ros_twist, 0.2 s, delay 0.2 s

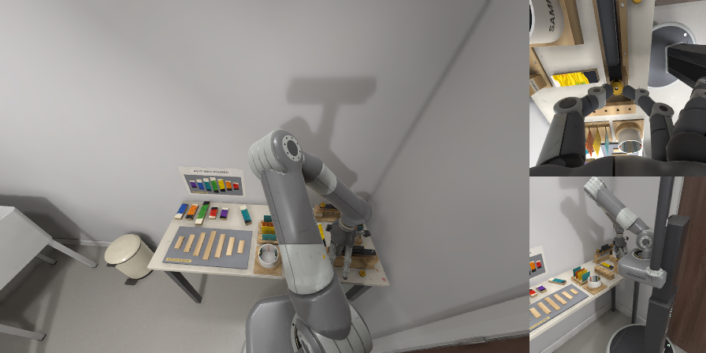R 358 -218 145, 0 0 -100, -94 34 0, 15, tips 0 -20 175, 30 125 157, 0 19 178, -30 124 157. Base. Camera 22 146 922, 73 -10 -67, -13 -99 0

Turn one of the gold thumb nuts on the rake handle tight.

twist: {linear: {x: 0.003, y: 0.001, z: 0.011}, angular: {x: -0.01, y: -0.02, z: -1.97}}
gripper: {position: 0.016}
thumb: {thumb_x: 0.000, thumb_y: 0.000, thumb_z: 0.000}
index: {index_x: 0.000, index_y: 0.000, index_z: 0.000}
middle: {middle_x: 0.000, middle_y: 0.000, middle_z: 0.000}
ring: {ring_x: 0.000, ring_y: 0.000, ring_z: 0.000}
cmd_vel: {linear: {x: 0.000, y: 0.000}, angular: {z: 0.00}}
